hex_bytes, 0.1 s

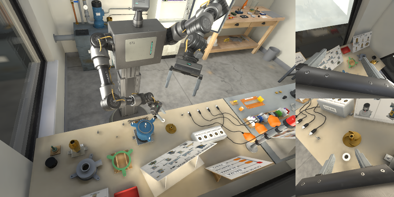R 231 1015 686, 67 68 -30, -40 0 -92, 62. L 190 457 452, -25 61 -75, -95 0 32, 110. Base. Camera 1082, 8 76 64, 99 -11 0

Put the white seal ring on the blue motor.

7E67F8820800800800870800800800800800800000800800800
